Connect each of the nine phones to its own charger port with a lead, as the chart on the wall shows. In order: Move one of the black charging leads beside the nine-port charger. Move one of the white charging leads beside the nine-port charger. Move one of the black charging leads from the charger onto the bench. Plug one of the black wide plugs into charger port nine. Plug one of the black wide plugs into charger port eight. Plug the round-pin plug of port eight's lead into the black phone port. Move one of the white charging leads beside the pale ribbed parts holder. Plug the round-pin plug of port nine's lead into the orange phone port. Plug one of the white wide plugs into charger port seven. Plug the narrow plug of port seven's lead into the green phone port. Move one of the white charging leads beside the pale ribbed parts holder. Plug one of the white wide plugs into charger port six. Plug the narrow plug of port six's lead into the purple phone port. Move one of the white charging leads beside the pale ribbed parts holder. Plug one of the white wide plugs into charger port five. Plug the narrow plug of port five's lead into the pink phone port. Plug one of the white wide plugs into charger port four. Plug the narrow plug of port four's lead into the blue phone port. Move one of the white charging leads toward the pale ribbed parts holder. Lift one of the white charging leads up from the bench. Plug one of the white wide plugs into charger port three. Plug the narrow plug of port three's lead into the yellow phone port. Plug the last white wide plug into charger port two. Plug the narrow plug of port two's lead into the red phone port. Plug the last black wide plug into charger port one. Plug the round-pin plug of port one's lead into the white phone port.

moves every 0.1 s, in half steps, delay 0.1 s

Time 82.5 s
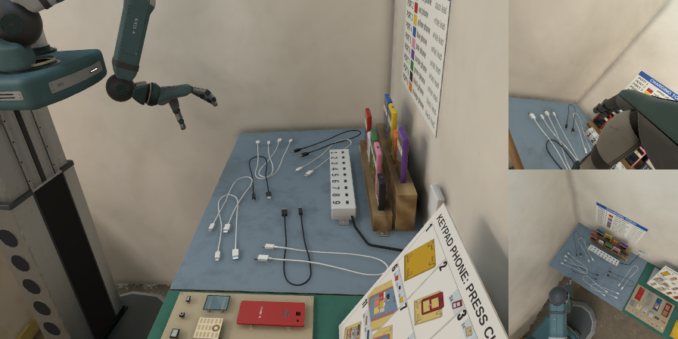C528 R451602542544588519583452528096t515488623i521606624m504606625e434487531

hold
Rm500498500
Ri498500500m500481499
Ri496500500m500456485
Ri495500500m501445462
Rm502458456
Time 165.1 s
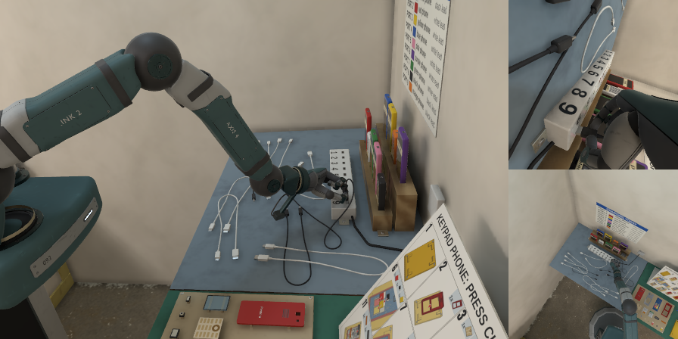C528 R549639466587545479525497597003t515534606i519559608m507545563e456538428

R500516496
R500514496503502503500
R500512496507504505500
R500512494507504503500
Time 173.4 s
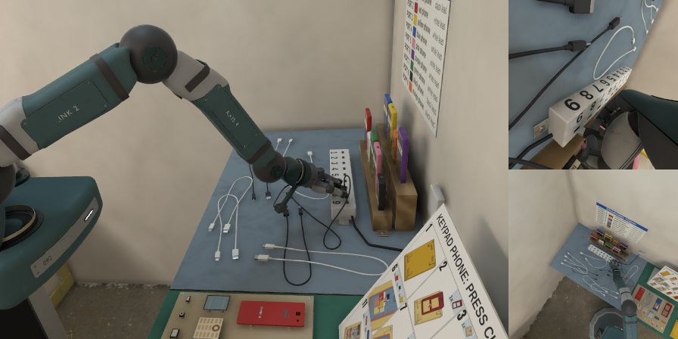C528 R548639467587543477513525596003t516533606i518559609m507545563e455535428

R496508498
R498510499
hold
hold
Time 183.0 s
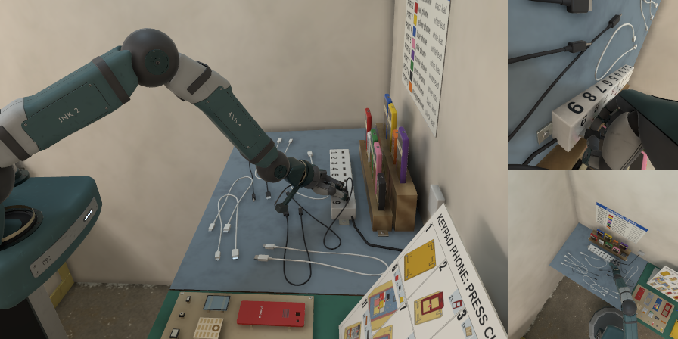C528 R549641467584548476515522596003t513534606i518559609m507545563e455536428

R499510491535516495500
R499510491523510497500
hold
R500512496
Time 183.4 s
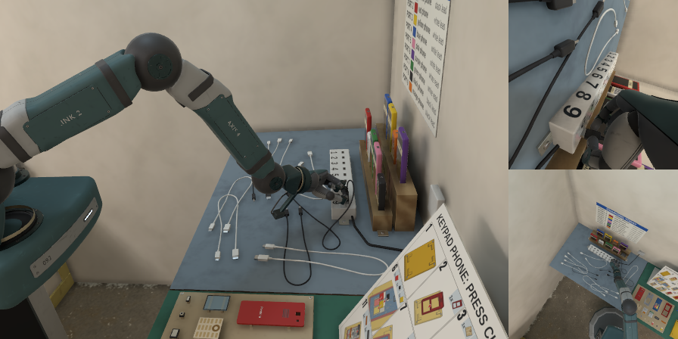C528 R549641466584550478526500597003t513534606i518559609m507545563e456538428

hold
Rt505514493i504484490
R501508498t502505498i501494497
R501506498t500499500i500501500
R501504498t500496501i500503500
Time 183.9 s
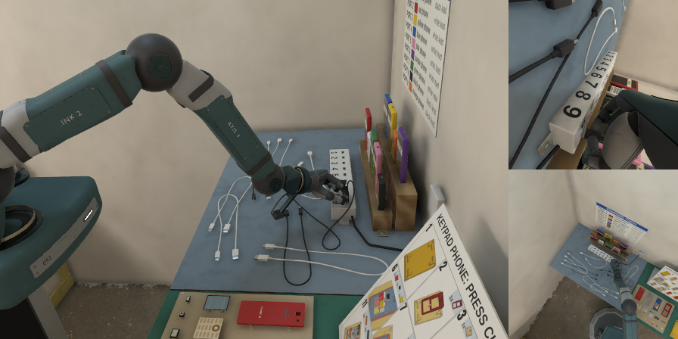C528 R549641466584550478526499597003t513534607i518559609m507545563e456538428

Rt500495501i500504500
R499502502
Rt501500500i499503500m500499503
Rt503501499m500499507
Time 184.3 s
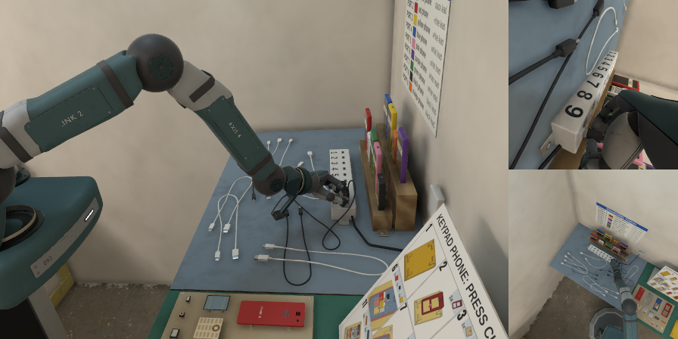C528 R549642466584550478526499597009t513529607i518562609m507545563e457538428

R500498500i500500499m500499508
R501488498t503501499m499499507
R502476496m499500505
R503470497
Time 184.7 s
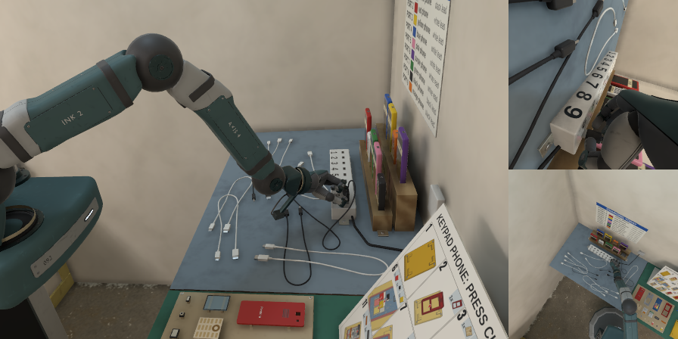C528 R549641466584550478526499597008t516530606i518563608m507543571e456538428

R503472497
R501484498m500500501
R502492496
hold
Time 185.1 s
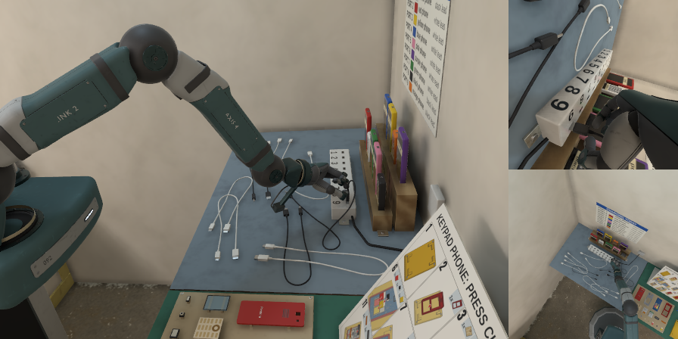C528 R550636465584550478526499597008t517531606i518563608m506543573e455534427

R501500498500500500500
R502502501
R511504505
R520504510
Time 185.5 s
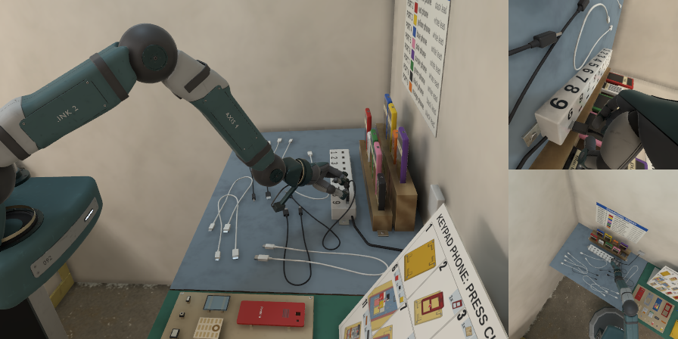C528 R550636465584550478526499597007t517531606i518563608m506543574e455534427

R516502509
hold
R500500500
hold
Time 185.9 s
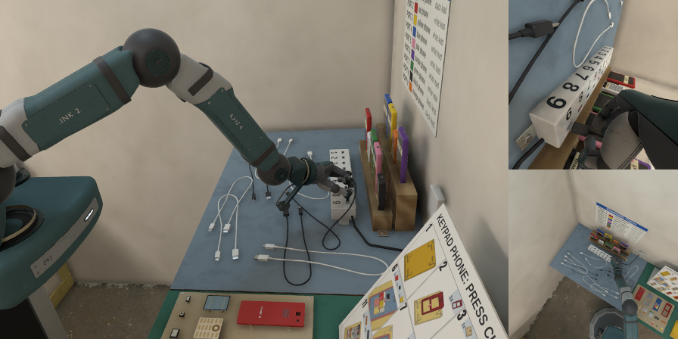C528 R553636467584550478526499597007t517531606i518563608m506543574e456536427

Rt500505500i500495500
hold
Ri500495500
Ri501495500
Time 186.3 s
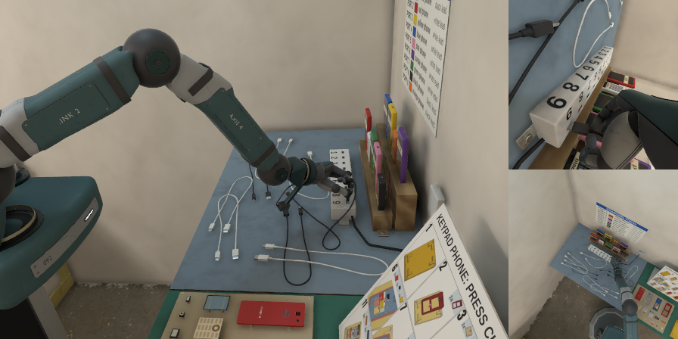C528 R553636467584550478526499597002t517534606i518560608m506543574e456536427

Ri501495500
Rt501502500i501495500
Rt501497500i501495499
Ri501495499
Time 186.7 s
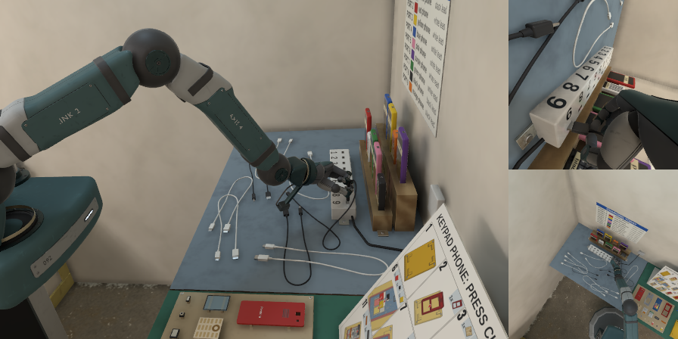C528 R553636467584550478526499597000t517536606i519554608m506543574e456536427

Rt501499500i500499500
Rt501506498i500496497m500500499
Rt501511496i501493495m500500497
hold
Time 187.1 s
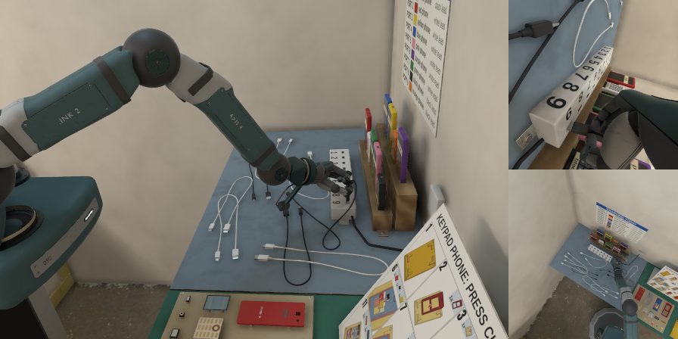C528 R553636467584550478526499597000t517536606i519551607m506543573e456536427

Rm500500497
Rt502508497i501492496m500500497
Rt502510495i502490494m500500497
Rt502512494i502489493m500500497
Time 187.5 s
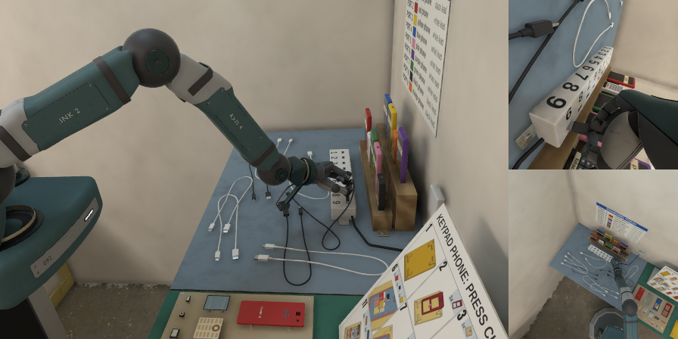C528 R553636467584550478526499597000t517538605i520550607m506543569e456536427

Rt502514492i502487491m500500497
R495502496t502516491i503486490m500500497
R490502492t503517490i504484489m500500497
R487502490
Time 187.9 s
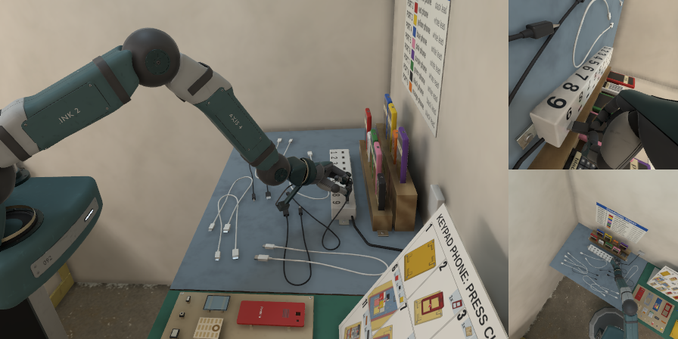C528 R552636466584550478526499597000t517539605i520550606m506543566e456536427

R487504490m500501498
R492508492
R496514494m500501499
R499518493m500501499
